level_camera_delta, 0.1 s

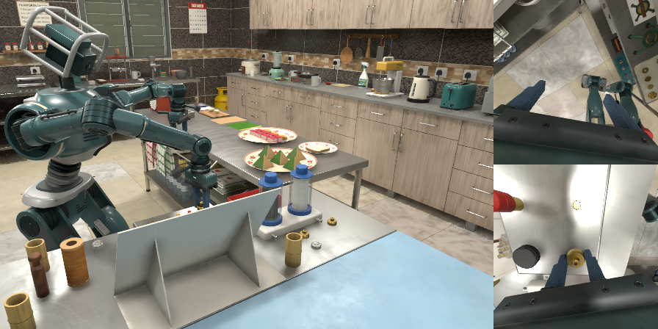R -146 542 1082, 0 100 -1, -74 1 67, 33. L -298 449 1578, 0 100 0, -21 0 -98, 110. Base. Camera 648, 0 34 94, 100 0 0

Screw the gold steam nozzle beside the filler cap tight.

R501499500500502499488 L500500500500500500500 B500500500
